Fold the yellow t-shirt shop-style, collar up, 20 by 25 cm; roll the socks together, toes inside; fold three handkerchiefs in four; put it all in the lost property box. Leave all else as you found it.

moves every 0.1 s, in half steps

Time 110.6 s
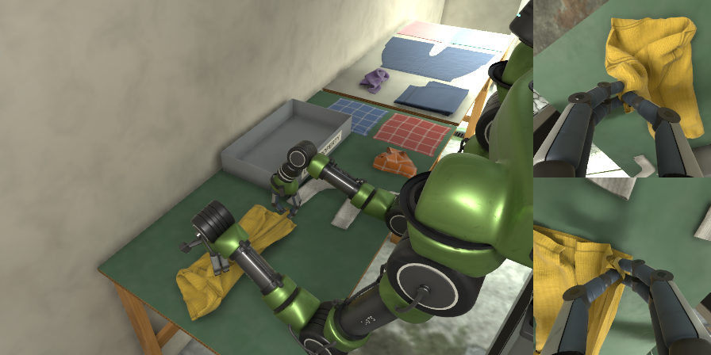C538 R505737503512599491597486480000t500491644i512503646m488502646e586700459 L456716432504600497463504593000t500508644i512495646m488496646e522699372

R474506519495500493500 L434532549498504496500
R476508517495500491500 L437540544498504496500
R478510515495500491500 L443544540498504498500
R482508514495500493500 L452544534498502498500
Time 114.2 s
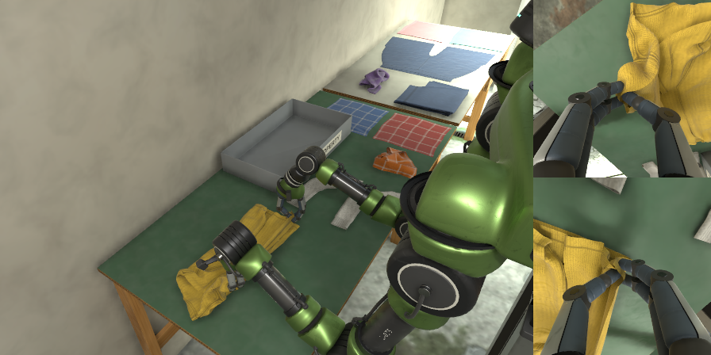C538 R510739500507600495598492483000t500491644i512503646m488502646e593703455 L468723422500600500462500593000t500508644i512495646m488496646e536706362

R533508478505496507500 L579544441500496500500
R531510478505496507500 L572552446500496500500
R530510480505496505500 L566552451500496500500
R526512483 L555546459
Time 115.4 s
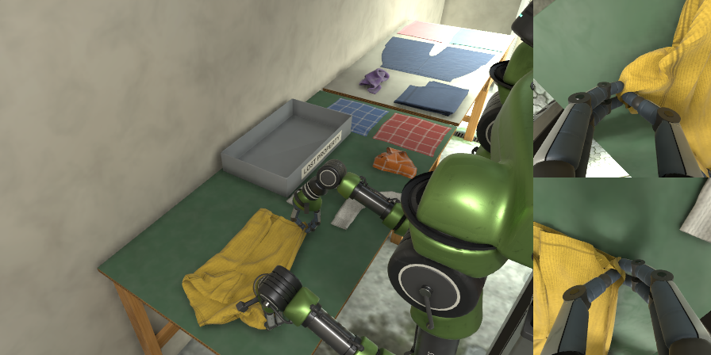C538 R520744492501600499599499488000t500491644i512503646m488502646e608707445 L490741406500600501460499592000t500508644i512495646m488496646e565708341

R509506495502498502500 L515520490
L509514493
R504502499
hold
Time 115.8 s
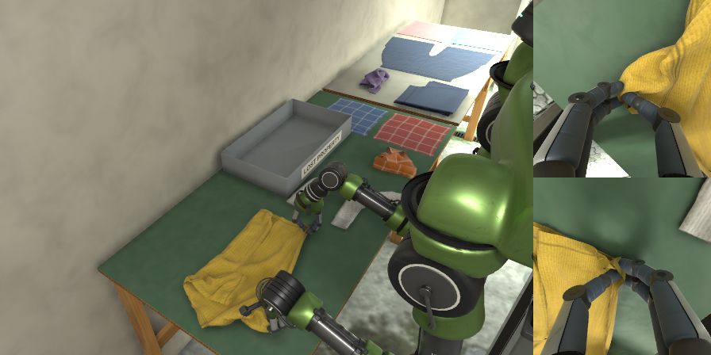C538 R521744492500600500599500489000t500491644i512503646m488502646e610708444 L491743405500600501460499592000t500508644i512495646m488496646e567707340

hold
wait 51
R502502498 L508506499
R501506496500504500500t500522487i500484490m500485491 L514510498t500478488i500517491m500516491
R501508494t500503496i500502497m500504498 L520514497t500496496i500501497m500500497
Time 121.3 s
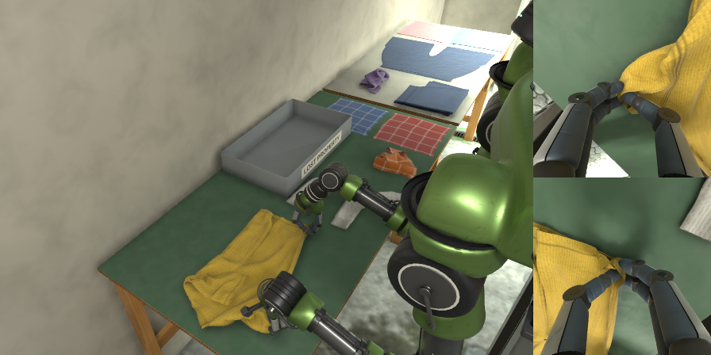C538 R521745491500600500599500488000t500491644i512504646m488502646e610708444 L492744405500600500460499592000t500508644i512494646m488496646e568707339

R501508494500506500500t500485501i500520500m500521501 L518512498t500513501i500485500m500484500
R501506496t500480502i500524501m500523501 L514508496t500517502i500482501m500480501
R501504496500504500500t500478502i500525501m500526501 L510504497t500519502i500481501m500479501
R501502494t500488501i500512500m500513500 L506502497t500511501i500490501m500489501
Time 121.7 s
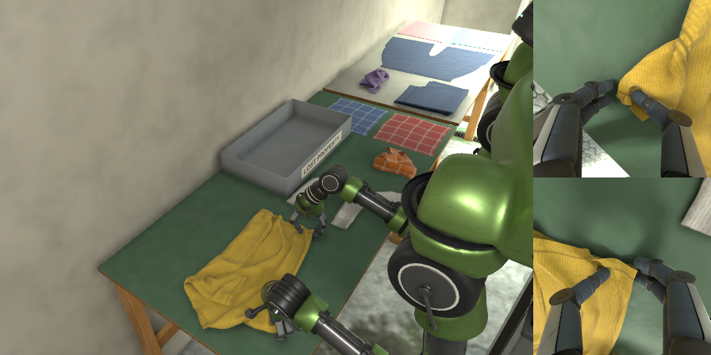C538 R521746491500600500599500486032t500475645i512524647m488523646e610708443 L494745405500600500460500592026t500522645i512479647m488479646e569707337

R501502494500504500500t500493500i500504500m500505500 Li500497500m500497500
L504500498t500502500
R501502496 L504500498t500501500
R501500494500502500500t500498501i500499500 L504500498
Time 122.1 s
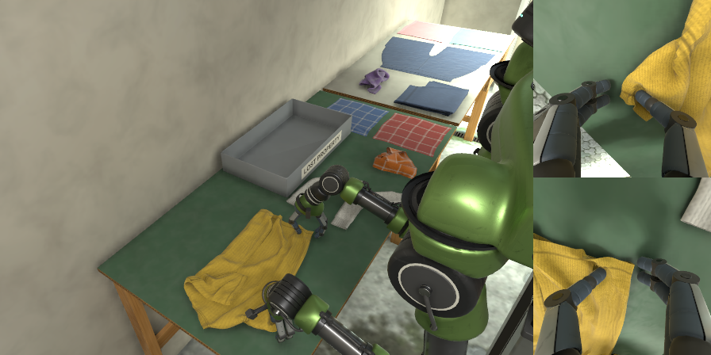C538 R521746490500600500599500484042t500469645i512529646m488528646e611708443 L495746404500600500460500592035t500527645i512476647m488476646e570707337

L504500498t500499500
R501500494t500499501
R501502496500502500500t500500501
R501502496t500501500 Lt500498500
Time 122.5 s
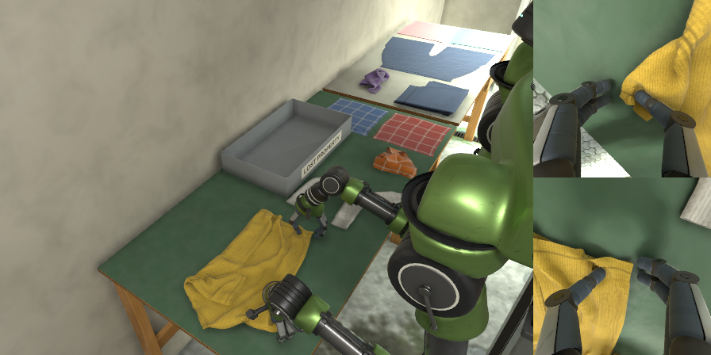C538 R521746490499600500599501483043t500468646i512528646m488528646e611708443 L495746404500600500460499592034t500527645i512476647m488476646e570707337

R501500496
R502492498t500502500 L502492500
R500480498500496498500 L500480500500502500500
R498460500500492498500t500502500 L496462502
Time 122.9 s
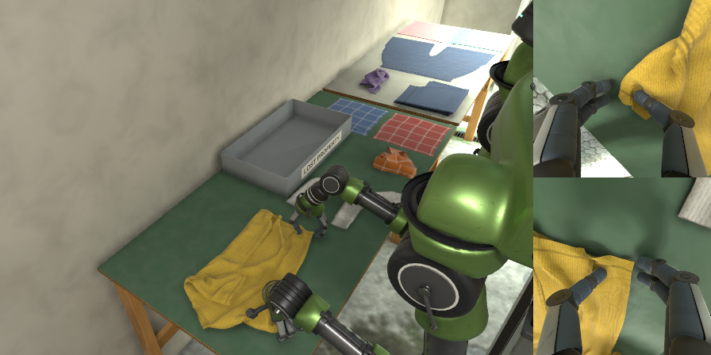C538 R521744489500600500599500484041t500470646i512528646m488528646e611708443 L495744404500600500460500592032t500525645i512476647m488476646e570707337

R496444502500492500500 L493446505500504500500
R496434502500492500500 L489434507500504500500
R497432504500492500500 L487432510
R497436504500490500500 L485432512500506500500
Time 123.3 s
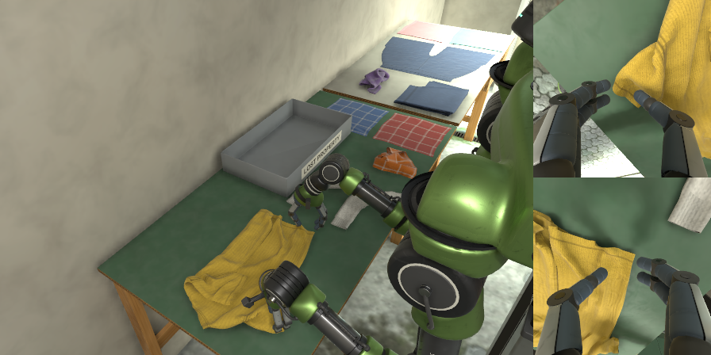C538 R521734490500600500599500488040t500471646i512528646m488528646e608708445 L493734406500600500462500593032t500525645i512476647m488476646e566708340

R493440505500488500500 L484434516500506500500
R492444503500488500500 L481434523500508500500
R489446506500488500500 L478434531498508500500
R487448506500488500500 L473434538500508500500
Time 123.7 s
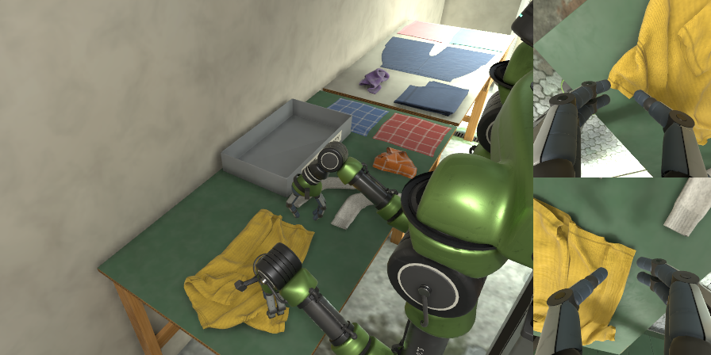C538 R519725491500600500600500495040t500471646i512528646m488528646e604707448 L490724410500600500466500594032t500525645i512476647m488476646e558709346

R485450506500488500500 L467432545500508500500
R483450506500488500500 L464432551500508500500
R481450507500488500500 L463428557500508500500
R479450507498488500500 L460428562500506500500
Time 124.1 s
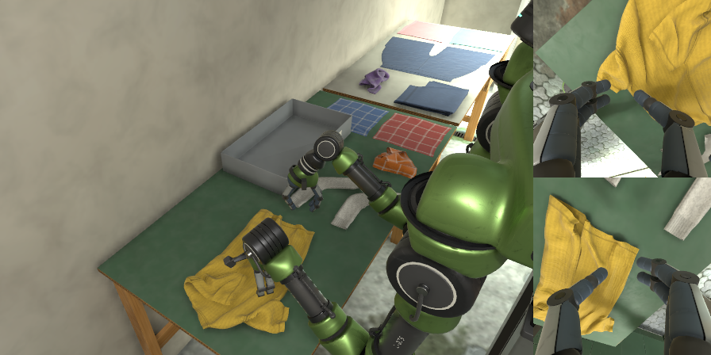C538 R516717492500600500600500502040t500471646i512528646m488528646e598705451 L484713418500600500470500595032t500525645i512476647m488476646e545708356

R479454509500488500500 L459430560500506500500
R487466506 L469448544
R494482503500494500500
L497488508
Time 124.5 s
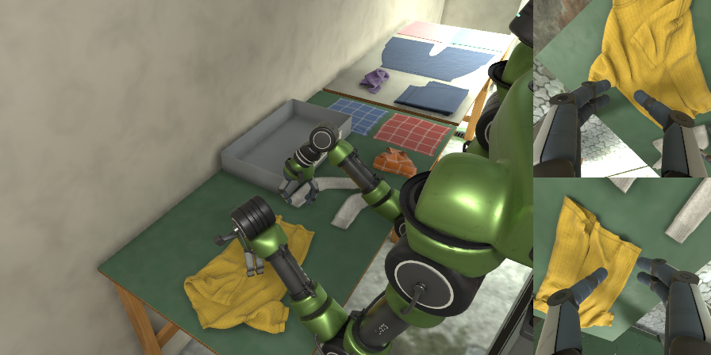C538 R513712493500600500600500507040t500471646i512528646m488528646e593703455 L479705425500600500472500596032t500525645i512476647m488476646e535705365

hold
hold
hold
hold
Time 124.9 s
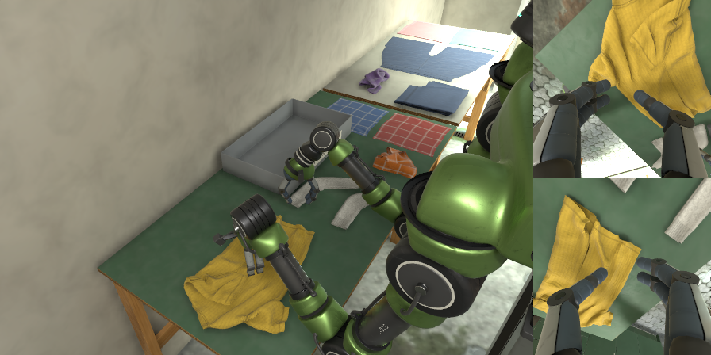C538 R514712493500600500600500507040t500471646i512528646m488528646e593703455 L479705425500600500472500596032t500525645i512476647m488476646e534705366

hold
R500500500 L500502498
hold
hold
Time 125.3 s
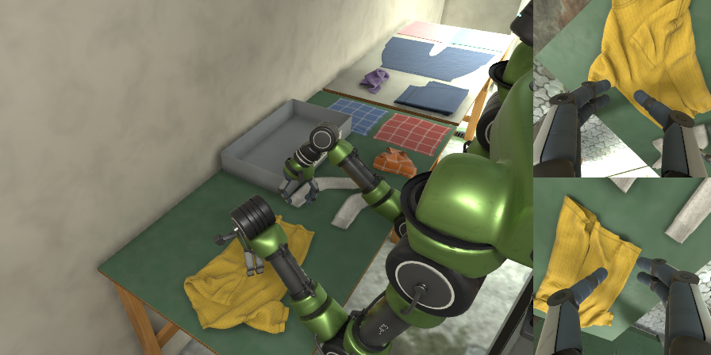C538 R513712493500600500600500507040t500471646i512528646m488528646e593703455 L479705425500600500472500596032t500525645i512476647m488476646e534705366

hold
hold
R504502498t500509500i500492500m500492500 L499502536500502500500
R508508497t500512500i500488500m500488500 L497506573500504500500
R512512496t500512500i500488500m500488500 L495510603500506500500
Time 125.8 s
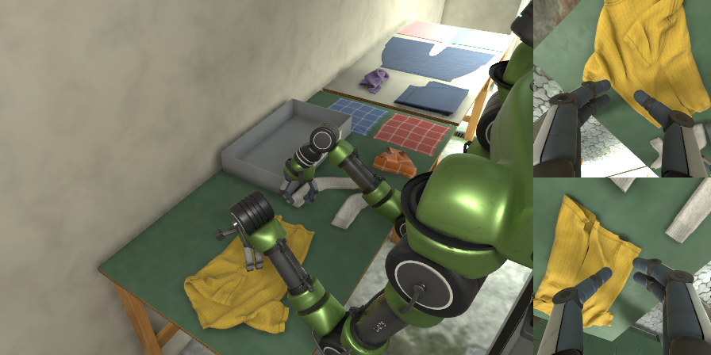C538 R514713493500600500600500507024t500479646i512521647m488521647e593703455 L478706432500600500473500596032t500525645i512476647m488476646e533704368

R512516496t500504499i500497500m500497500 L494514612500506500500
R512516496t500513495i500490497m500490497 L494518612500506500500
R512518496t500503499i500498499m500498499 L496520607502506500500
R512518496t500511496i500491497m500491497 L497522603502508500500
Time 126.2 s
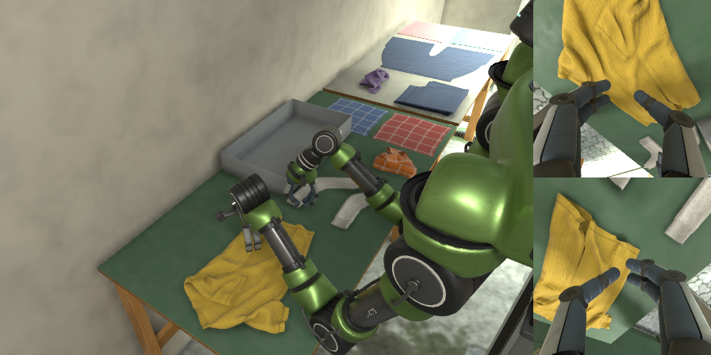C538 R515716493500600500600500507008t500488643i512514645m488514645e595704453 L477709450500600499477501597032t500525645i512476647m488476646e529700377

R511520494t500496503i500501502m500501502 L497524599
R509522495t500502500i500498500m500498500 L498528597502506502500
R509522495t500494503i500503502m500503502 L498530595502506502500
R510524497 L500532593502506502500
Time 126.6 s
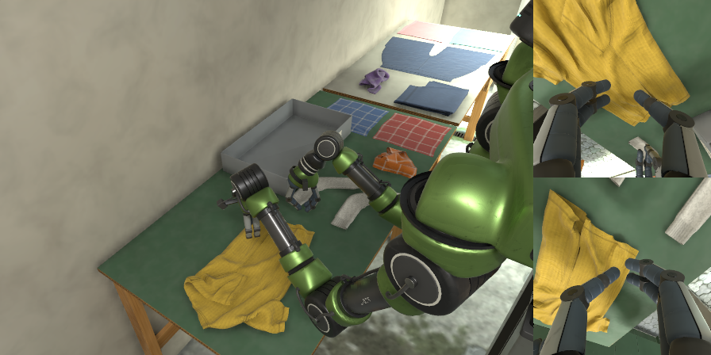C538 R517720492500600500600500507008t500487645i512513646m488513646e598705452 L477714466500600500480501598032t500525645i512476647m488476646e527696385

R509524495 L499530589500506500500
R507526495 L503532584500506500500
R507526495 L503532582502506500500
R507530495 L504538580502506502500
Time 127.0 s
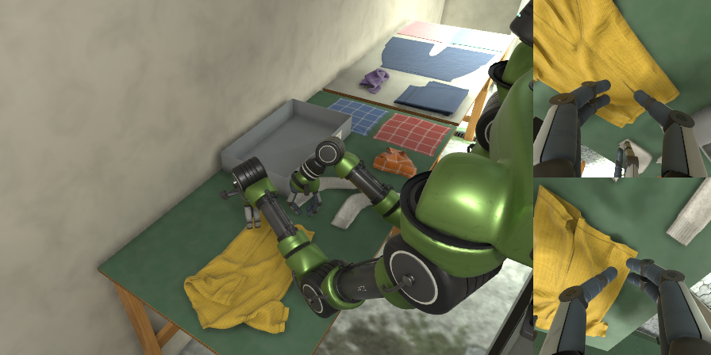C538 R518724492500600500600500507012t500485646i512514647m488514646e601706450 L477719480500600499484501599032t500525645i512476647m488476646e525691394

R507530495 L505540582502506502500
R507532495 L507546582
R507534493 L507550584502504500500
R505538493 L508556578502504500500
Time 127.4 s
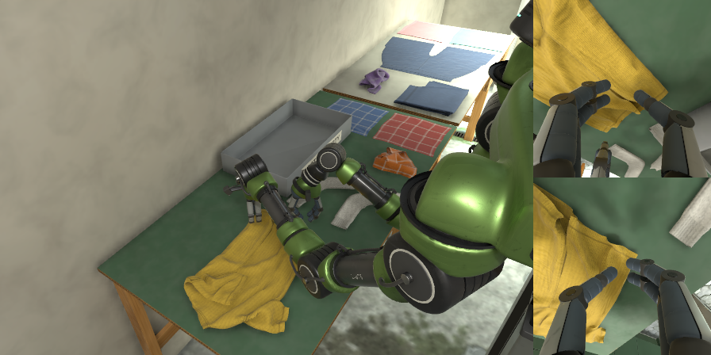C538 R519730491500600500600500507012t500485646i512514647m488514646e603706448 L478727494500600499486501599032t500525645i512476647m488476646e524686402

R505540493 L509556569502506500500
R503540496 L507556554
R503540496 L507552539502504502500
R503538496 L505546524
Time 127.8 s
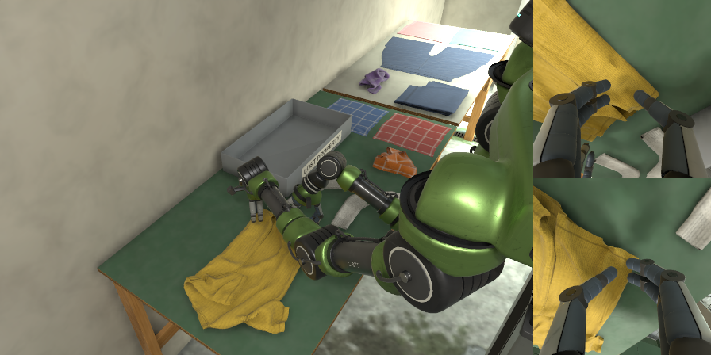C538 R519737490500600500600500507012t500485646i512514647m488514646e606707447 L479736503500600500489500599032t500525645i512476647m488476646e522679409

R504536498 L504542514
R502536498 L502538504
R502538498 L504536501500502500500
R502538498 L504534499
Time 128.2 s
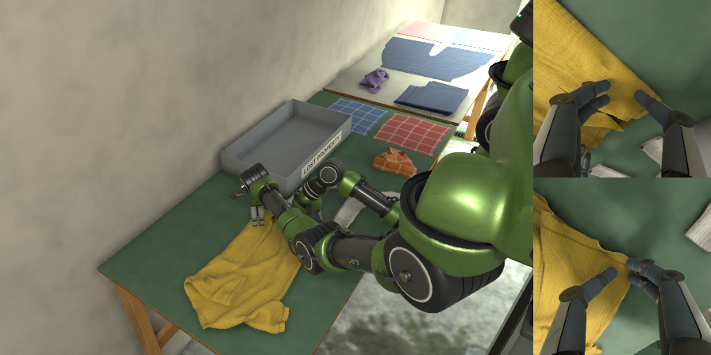C538 R520743490500600500600500507012t500485646i512514647m488514646e607707446 L480743505500600500490500599032t500525645i512476647m488476646e522677411

R503536496 L502530500
R507524493 L502520498
R513512490
R518508486 L501506496
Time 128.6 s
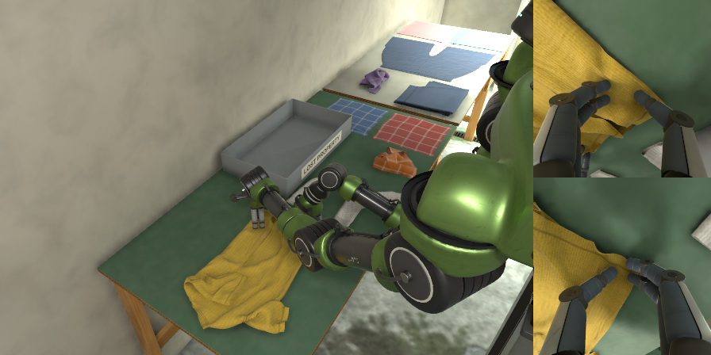C538 R521746490499600500600501507012t500485645i512514646m488514646e609708445 L480746505500600500490500600032t500525645i512476646m488476646e521675412

R522506485
R524506485t500499500
R524506485
R524506485i500502501m500502501 Lm500499501
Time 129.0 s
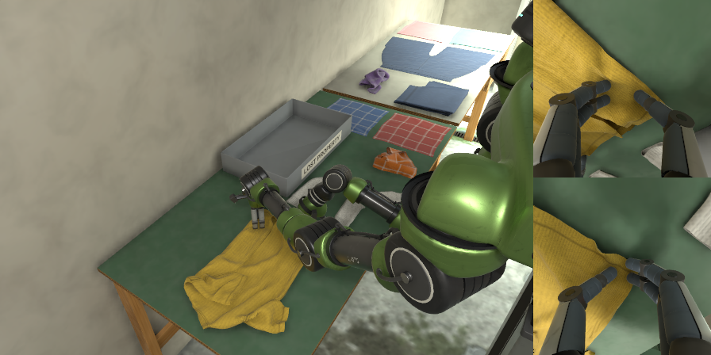C538 R524746488499600500600501507012t500484645i512513646m488513646e612708443 L480746505500600500490500600032t500525645i512476646m488476646e521675412

R522506483 Li500499501
R522506483
R522506483
R524506485i500503501m500503501
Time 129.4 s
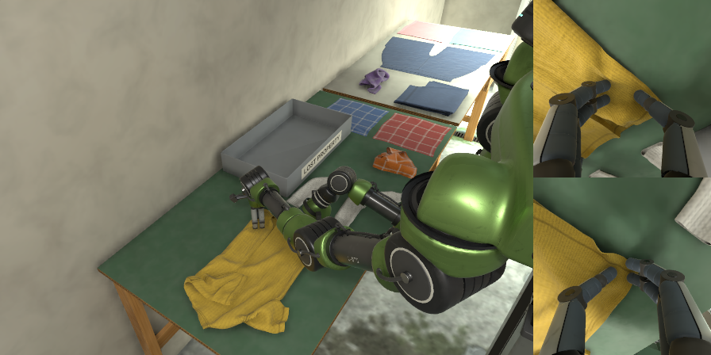C538 R527746485499600500600501507012t500484645i512513646m488513646e615708441 L480746505500600499490500600032t500525645i512476646m488476646e521675412

R524506485
R524506485
R524506485t500500501
R524506483i500503501m500503501
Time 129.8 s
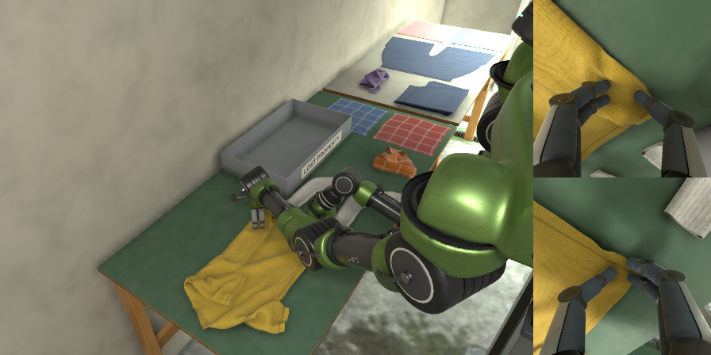C538 R530746484499600500600501507013t500484645i512514646m488514646e618709439 L480746505500600499490501600032t500525645i512476646m488476646e521675412

R524506483
R524508483t500501500 Lm500499501
R522508485m500503501
R517508488
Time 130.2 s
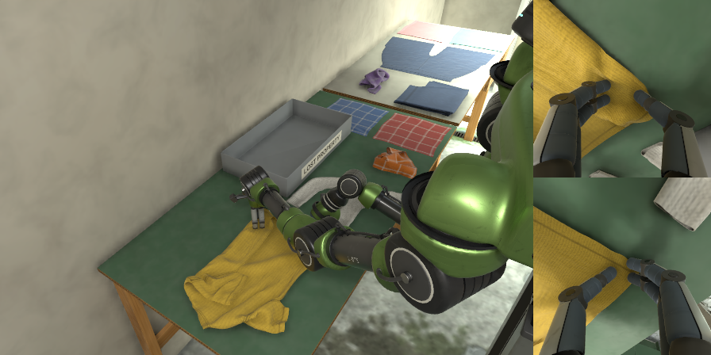C538 R533746481499600500600501507014t500484646i512515646m488514646e622709436 L480746505500600499490500600032t500525645i512476646m488476647e521675412

Rt500501500
R507508495m500503502
hold
Rt500502500
hold
R506496497t500493500i500511501m500513501 L499494496t500496499i500503499m500504499
R504474498t500485499i500519500m500521500 L499472494502498500500t500484494i500512496m500513496
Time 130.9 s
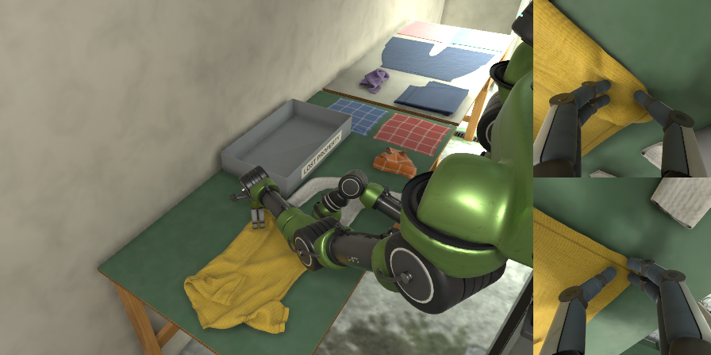C538 R534746481499600500600501507016t500483646i512516647m488515647e622709436 L480745505500600499490501600031t500524645i512476646m488476647e521675412

R502452498t500484499i500520500m500522500 L497452490t500474489i500521493m500521493
R496436499t500490499i500512499m500513499 L494438487t500474488i500521492m500521492
R494436497t500498500i500501500m500500499 L491438481500498500500t500486494i500513496m500513496
R490444497t500502500i500495500m500494499 L487446477t500518509i500487506m500487506
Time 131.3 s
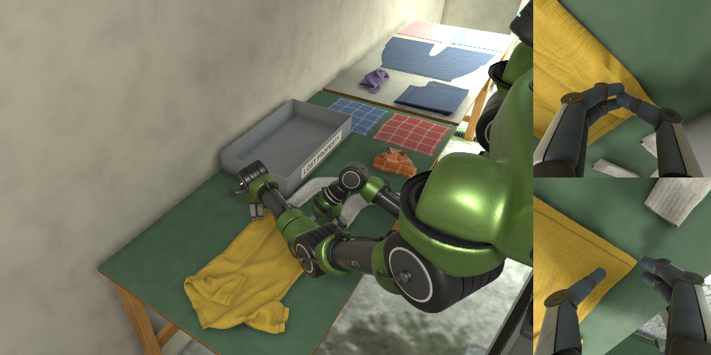C538 R533738481500600500600500507048t500469645i512533647m488534647e620709437 L479738503500600500489500599000t500501636i512495640m488495641e522678409

R486454500m500494500 L482456470500496500500m500485506
R486468500 L484470474500496500500t500518508
L489482481
hold
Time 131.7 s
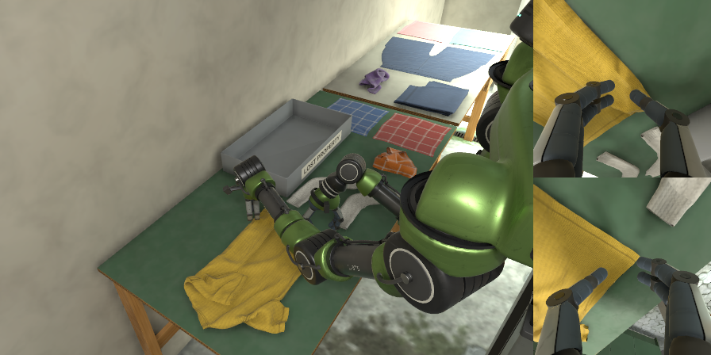C538 R531732481500600500600500507041t500471645i512528647m488529647e617709439 L476732500500600500487500599022t500520645i512481647m488481646e521680407

R500498498 Li500499500
hold
R498496498 L497496494
R484488502 L482486468500496500500
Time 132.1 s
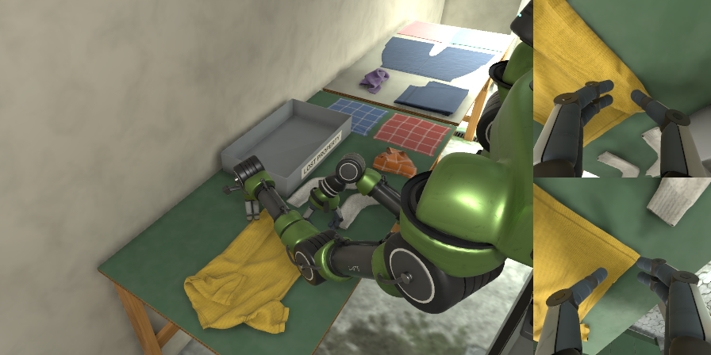C538 R531731481500600500600500507041t500471645i512528647m488528647e617709440 L476731499500600500487500599024t500521646i512480647m488480647e521680407

R467476506500498500500 L462476440500494500500
R451472508 L447472416500490500500
R440472506500496500500 L440472409500490500500
R434476503500496500500 L440476407500490500500
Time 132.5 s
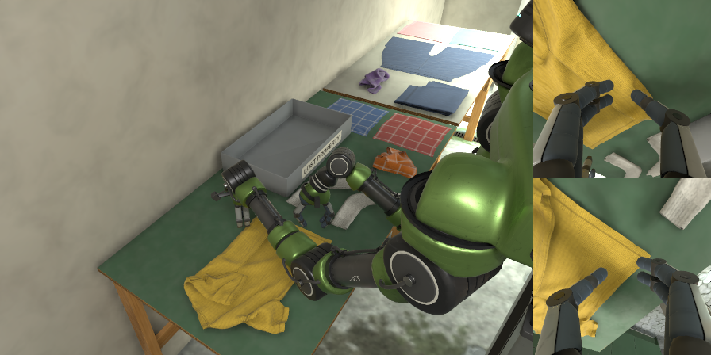C538 R523727483500600500600500508041t500471645i512528647m488528647e610708443 L467727487500600500482500598024t500521646i512480647m488480647e520685400

R432480501500496500500 L440480409500490500500
R429484499500496500500 L442484411500490500500
R425488498 L442490413498490500500
R423492496500496502500 L443492415498490500500
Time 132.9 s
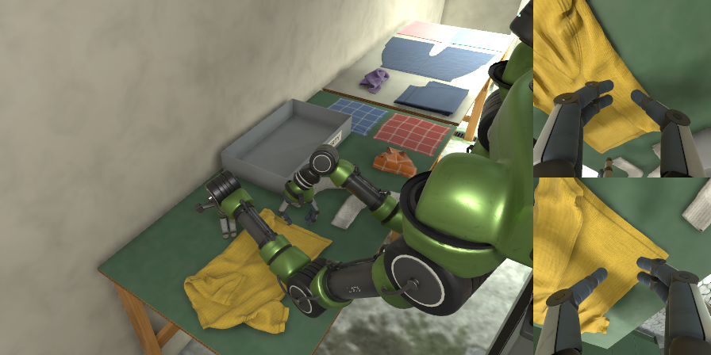C538 R511725483500600500599500511041t500471645i512528647m488528647e600706448 L457725473500600500477500597024t500521646i512480647m488480647e517689393

R418494492 L443496415498490498500
R410500490500496502500 L440500413500488500500
R399506483 L440508409500488500500
R384514477500496500500 L437516405500488500500
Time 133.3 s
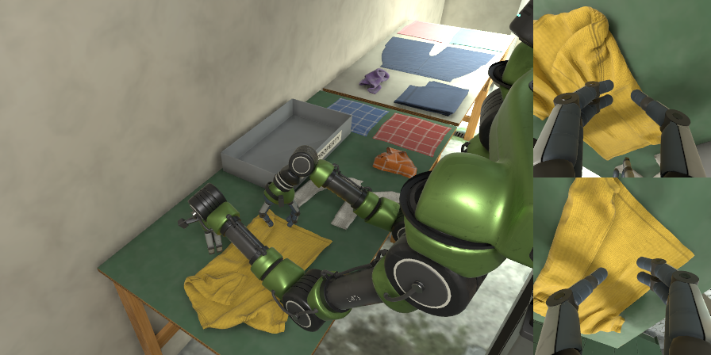C538 R496726481500600500599500512041t500471645i512528647m488528647e589702451 L447726459500600500470500596024t500521646i512480647m488480647e515691386

R373522470 L435522406500488500500
R371528466 L438530409500488500500
R376534464502498502500 L443536415500488500500
R397538469500496502500 L455538431500488500500
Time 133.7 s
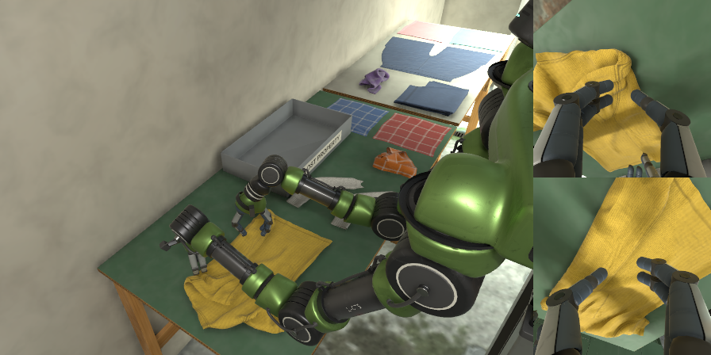C538 R475730476501600500599499514041t500471645i512528647m488528647e574695453 L437731445500600500464500593024t500521646i512480647m488480647e513693379

R422538476 L467536448498488500500
R452538486 L482538468
R473540491 L492538485
R486540498 L499540492500498502500
